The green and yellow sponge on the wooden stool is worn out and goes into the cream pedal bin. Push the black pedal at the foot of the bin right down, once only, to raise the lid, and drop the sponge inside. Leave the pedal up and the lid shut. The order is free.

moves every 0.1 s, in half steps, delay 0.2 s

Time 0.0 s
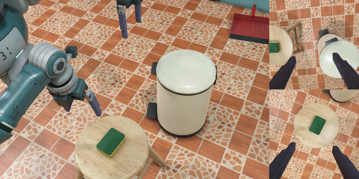C550 R454648358506598516597498475080e415602309 L488641436500600500550500586080e452589477

hold
R498504500505506503500 L500514502498506500500
R494510501515514507500 L499534504496518497500
R490516500528526512500 L498558502495530495500e485588503
R487520502538534516500 L496578497493538494500
R487524502543540519500 L491590492493544494500
R489524502545540519500 L489590485493548493500
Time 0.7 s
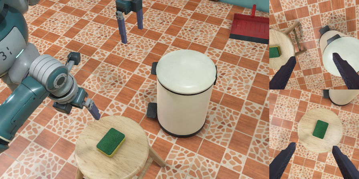C550 R453651359503594534591512460080e409608304 L488652436502600496566502575080e449605477

R491522502543540519500 L487586475493548493500
R491522502543540519500 L483582462493546493500
R494522501543540517500 L482574449491546494500
R494522501545542519500 L478566438491548494500
R496522501545542519500 L473558431491546494500
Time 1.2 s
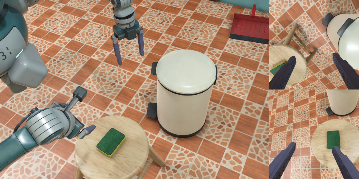C550 R450657359506576564569543443080e398619299 L485673429504599488590501544080e444615477

R496522499543540519500 L473550425491546492500
R498522500543538517500 L473542421491546492500
R500522500543540517500 L470536416491546494500
R502522500543542519500 L470532416491546494500
R502522500543540519500 L470528416491546494500
